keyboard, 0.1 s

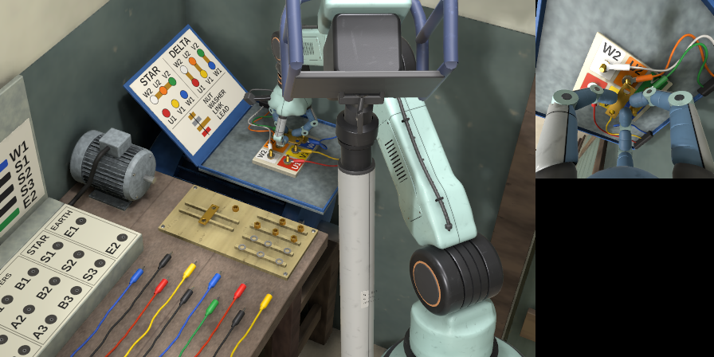R 66 1300 1562, -1 100 1, 41 0 91, 18, tips 0 -20 133, 12 9 131, -13 9 131. Base. Camera 1344, 1 67 74, 100 -2 0

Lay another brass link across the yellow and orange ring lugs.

> e1 x14
